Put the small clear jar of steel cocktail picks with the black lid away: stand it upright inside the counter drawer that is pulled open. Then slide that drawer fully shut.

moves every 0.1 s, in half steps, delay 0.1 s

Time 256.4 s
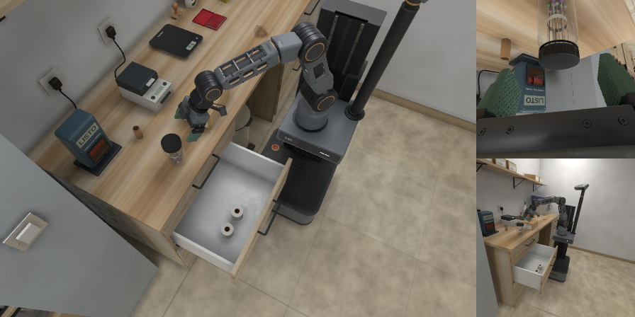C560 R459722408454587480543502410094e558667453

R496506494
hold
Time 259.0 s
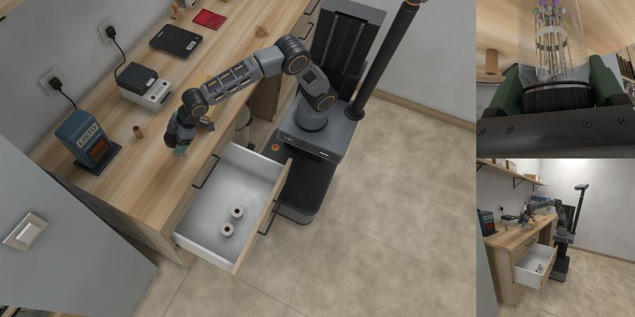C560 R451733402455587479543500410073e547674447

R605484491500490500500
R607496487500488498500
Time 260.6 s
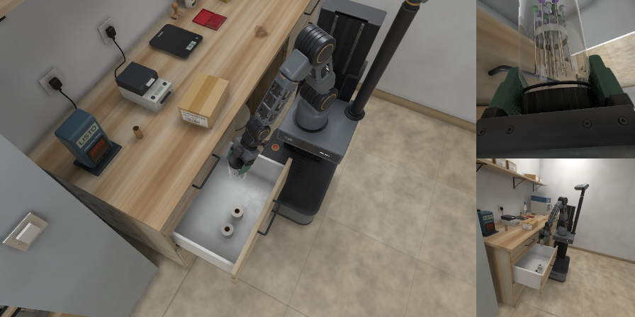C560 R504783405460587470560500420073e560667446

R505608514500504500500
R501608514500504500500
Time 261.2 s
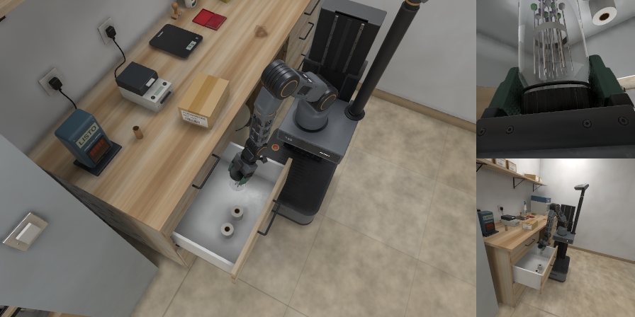C560 R504815408459587471558500418073e539686432

R487606509500504500500
R487600507500504500500
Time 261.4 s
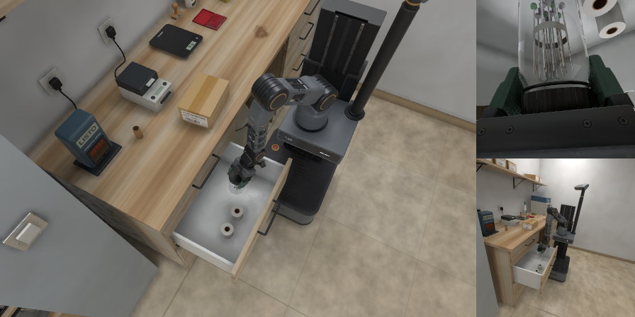C560 R502829409459587472556500417073e528702427

R489596507500504500500
R494576506
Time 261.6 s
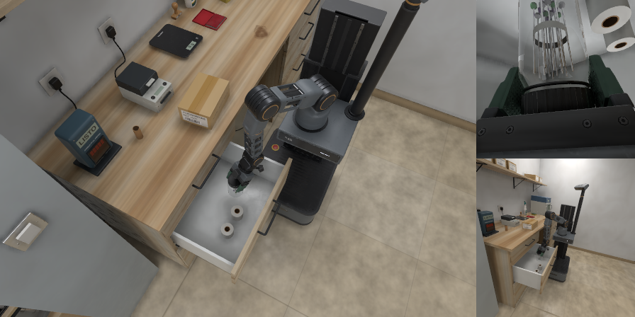C560 R501840410458587473555500416073e524712425

R496556504
R498538502
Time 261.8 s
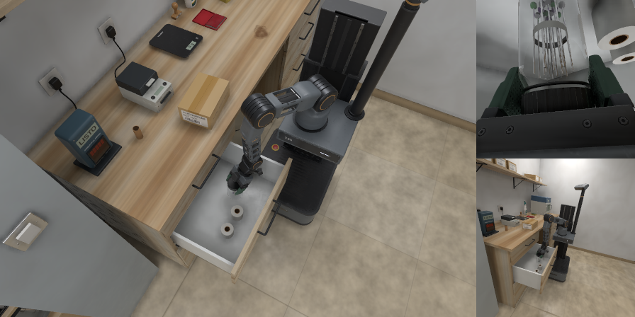C560 R501845410458587473555500416073e523716425

R500526500
R500516500
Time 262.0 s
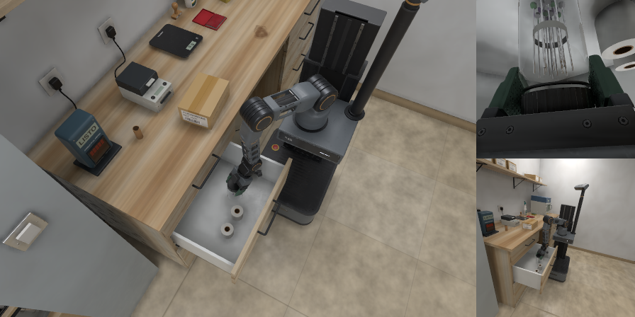C560 R500849410458587473555500416073e521721424

R500512500
R500508502
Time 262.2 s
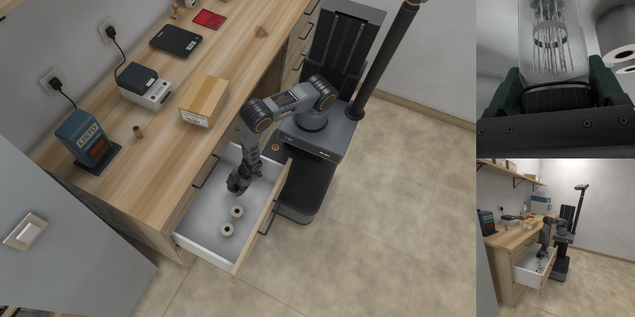C560 R500851410458586472555500416073e521723424

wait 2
R500500500500500500500
hold
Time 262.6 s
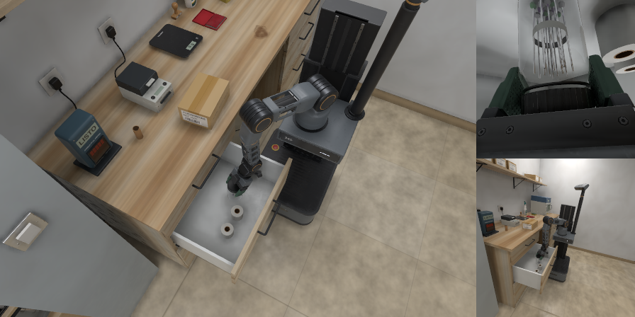C560 R500851410458586472555500416073e521723424

hold
hold
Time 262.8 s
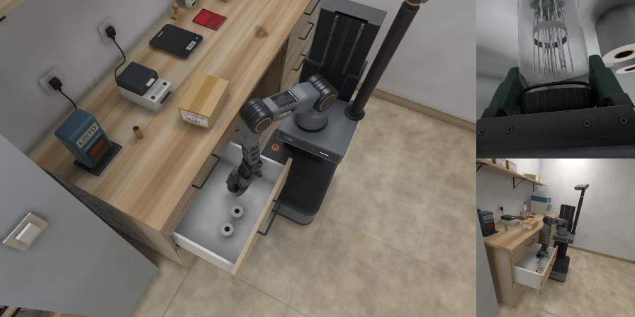C560 R500851410458586472555500416073e521723424

R500500500500500500521
hold
hold
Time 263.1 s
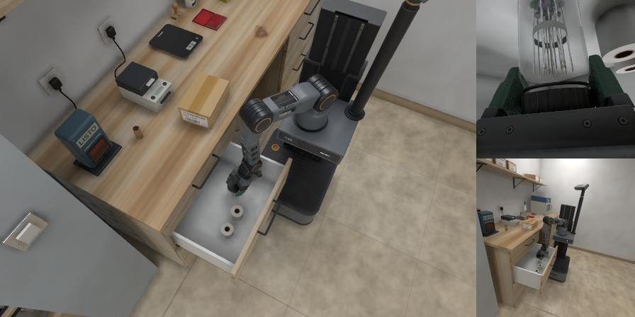C560 R500851410458586472555500416073e521723424

hold
hold
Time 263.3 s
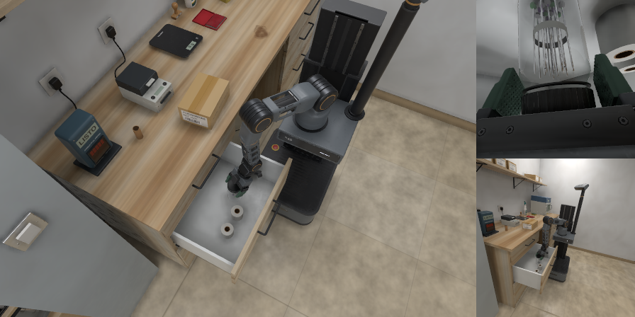C560 R500851410458586472555500416093e521723424

hold
R500494500
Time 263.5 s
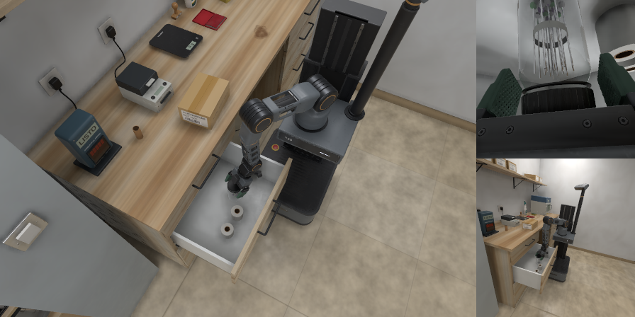C560 R500851410458586472555500416094e521723424

R500476500
R502450500502500498500
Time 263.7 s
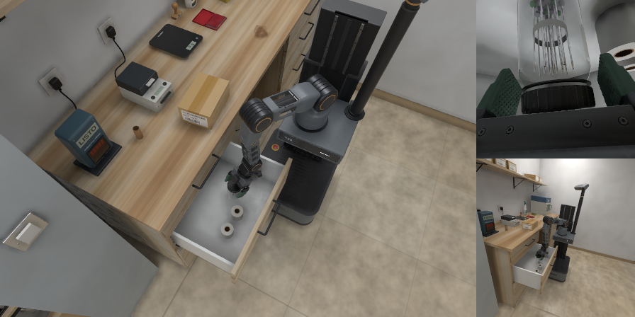C560 R500850410458586472555500416094e521722424

R504420498
R504400496500500502494
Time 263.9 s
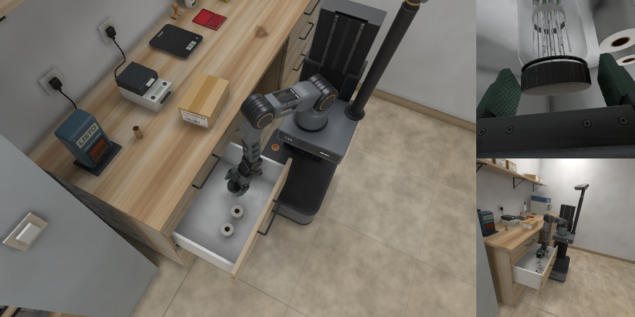C560 R501840410458587473555500416094e524712425

R502390496502498504500
R506390494503496508500
